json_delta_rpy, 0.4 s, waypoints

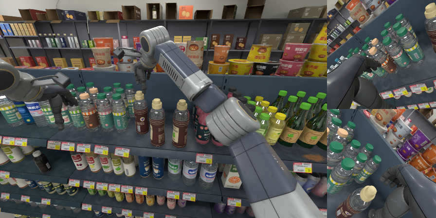R 705 0 262, 19 5 -98, 95 24 19, 67, tips 15 6 124, 21 88 126, 4 87 126, -12 88 122, -28 89 109. L 566 250 223, 21 0 -98, -98 0 -21, 96, tips 15 12 123, 21 -106 124, 4 -106 125, -13 -107 122, -28 -104 102. Camera 127 -12 458, 87 -13 -48, -15 -99 0

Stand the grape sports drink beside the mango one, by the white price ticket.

{"right": {"position": {"x": 20.2, "y": 16.0, "z": -2.9}, "rotation": {"roll": 0.4, "pitch": -1.8, "yaw": 0.9}, "grip": 0.70, "thumb": {"thumb_x": 0.0, "thumb_y": 0.2, "thumb_z": 0.0}, "index": {"index_x": 0.0, "index_y": 0.2, "index_z": 0.0}, "middle": {"middle_x": -0.5, "middle_y": 0.7, "middle_z": 0.0}, "ring": {"ring_x": 0.0, "ring_y": 0.2, "ring_z": 0.0}, "little": {"little_x": 0.6, "little_y": 0.5, "little_z": 0.0}}, "left": {"position": {"x": -1.4, "y": 0.2, "z": 0.6}}}
